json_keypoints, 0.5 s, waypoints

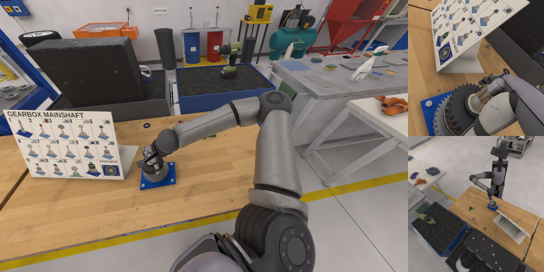R 462 -37 113, -8 30 -95, 99 9 -6, 81, tips 13 -17 100, 17 96 100, 3 96 101, -10 97 98. Base. Head -35 48. Camera 116 -47 585, 55 -38 -74, -58 -82 0
{"arm": {"points": [472.1, -73.2, 227.0, 412.4, -41.8, 115.8, 512.4, -32.3, 110.2], "thumb": [13.0, -17.4, 99.6], "index": [17.3, 96.1, 99.7], "middle": [3.0, 96.2, 101.2], "ring": [-10.5, 97.2, 98.2]}, "base": [0.0, 0.0, 0.000], "head": [-0.613, 0.837]}

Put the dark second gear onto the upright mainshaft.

{"arm": {"points": [468.3, -89.0, 259.1, 410.0, -62.1, 146.0, 510.0, -52.8, 141.3], "thumb": [13.0, -17.7, 99.4], "index": [17.3, 96.2, 99.6], "middle": [3.1, 97.1, 101.2], "ring": [-10.4, 96.6, 98.6]}, "base": [-0.1, 0.0, 0.000], "head": [-0.610, 0.836]}
